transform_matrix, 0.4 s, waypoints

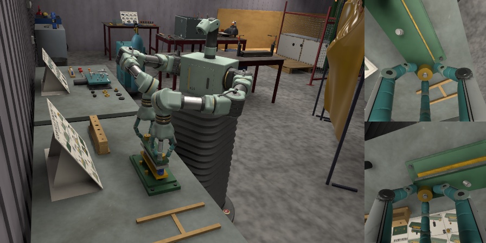R 520 -4 147, 0 0 -100, 97 26 0, 39, tips 0 -28 146, 24 13 146, -24 14 146. L 610 152 146, 0 0 -100, -87 48 0, 40, tips 0 28 147, 24 -14 147, -24 -14 147. Base. Camera 1404 768 753, -76 -50 -41, -58 81 7
right matrix: -0.260 0.965 0.000 0.520 0.965 0.260 -0.004 -0.004 -0.003 -0.001 -1.000 0.147; gripper: 0.039; thumb: 0.000 -0.028 0.146; index: 0.024 0.013 0.146; middle: -0.024 0.014 0.146
left matrix: -0.484 -0.875 0.000 0.610 -0.875 0.484 -0.002 0.152 0.002 0.000 -1.000 0.146; gripper: 0.040; thumb: 0.000 0.028 0.147; index: 0.024 -0.014 0.147; middle: -0.024 -0.014 0.147
base: 0.000 0.000 0.000

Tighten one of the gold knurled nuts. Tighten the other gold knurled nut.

right matrix: -0.221 0.975 -0.002 0.520 0.975 0.221 -0.004 -0.004 -0.004 -0.003 -1.000 0.147; gripper: 0.031; thumb: 0.000 -0.024 0.146; index: 0.020 0.011 0.146; middle: -0.021 0.012 0.146
left matrix: -0.520 -0.854 -0.002 0.609 -0.854 0.520 -0.002 0.152 0.003 0.000 -1.000 0.147; gripper: 0.028; thumb: 0.000 0.021 0.147; index: 0.020 -0.011 0.147; middle: -0.019 -0.011 0.147
